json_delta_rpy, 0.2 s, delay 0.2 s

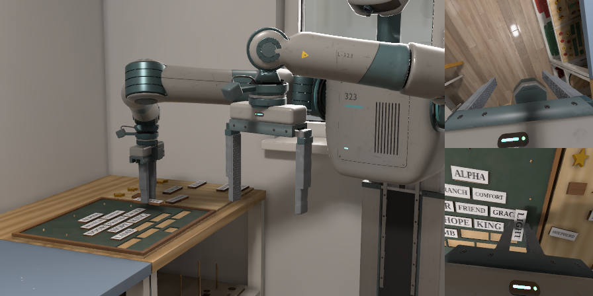R 215 -689 52, 0 0 -100, -97 -24 0, 29. L 709 92 272, 0 0 -100, 0 -100 0, 128. Camera 1658 752 572, -77 -61 -18, -62 78 0

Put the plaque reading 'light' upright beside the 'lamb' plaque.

{"right": {"position": {"x": 29.4, "y": 23.6, "z": -1.2}, "rotation": {"roll": -0.3, "pitch": 0.0, "yaw": 21.6}, "grip": 0.18}, "left": {"position": {"x": 0.0, "y": 0.1, "z": 0.0}}}
